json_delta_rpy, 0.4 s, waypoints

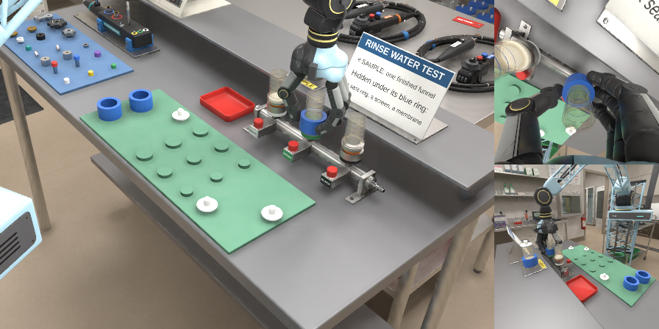R 798 -297 958, -1 0 -100, 9 -100 0, 50, tips 0 -35 176, 30 26 176, 0 39 179, -30 25 176. Camera -231 -595 1626, 73 32 -60, 42 -91 4

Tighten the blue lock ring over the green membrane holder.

{"arm": {"position": {"x": 2.1, "y": 0.2, "z": -1.1}, "rotation": {"roll": 0.3, "pitch": 0.0, "yaw": -44.1}, "grip": 0.23, "thumb": {"thumb_x": 0.0, "thumb_y": 12.7, "thumb_z": -3.2}, "index": {"index_x": 0.0, "index_y": -1.7, "index_z": -0.4}, "middle": {"middle_x": 0.0, "middle_y": -16.0, "middle_z": -3.0}, "ring": {"ring_x": 0.0, "ring_y": 0.0, "ring_z": 0.1}}}
